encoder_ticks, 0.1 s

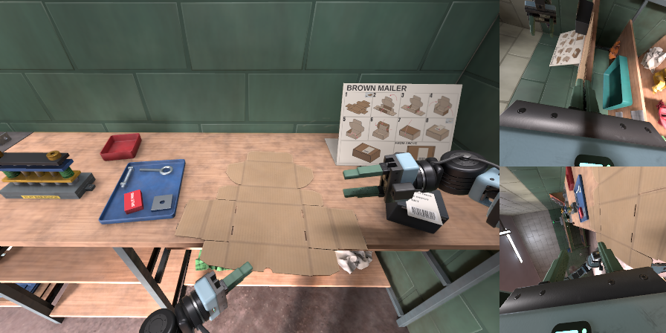R joints 94 64 -84 91 -21 55 -5, 522 -231 179, 12 95 -28, 5 -29 -96, 56. L joints 21 29 -46 111 125 -3 -16, 404 8 5, 62 -78 0, 0 0 -100, 2. Torso joints 453. Base. Head 0 40. Camera 171 0 527, 77 0 -64, 0 -100 0
3112,2778,1097,3080,1806,2673,1991,56,2283,2383,1530,3314,3474,2019,1870,2,453,0,0,2048,2049,2503

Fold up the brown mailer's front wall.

3051,2764,1137,3006,1907,2754,1920,50,2221,2359,1532,3350,3438,2069,1844,22,453,0,0,2048,2050,2503
